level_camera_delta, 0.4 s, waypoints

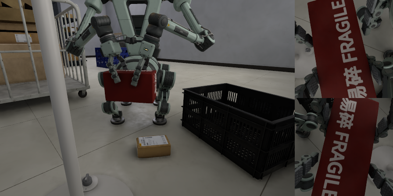R -103 141 697, 34 94 -7, -22 0 -98, 116. L -42 143 684, -33 94 7, 22 0 98, 89. Camera 487, 0 31 95, 100 1 0

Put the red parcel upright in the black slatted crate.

R474467505499500501500 L511497498500497501490
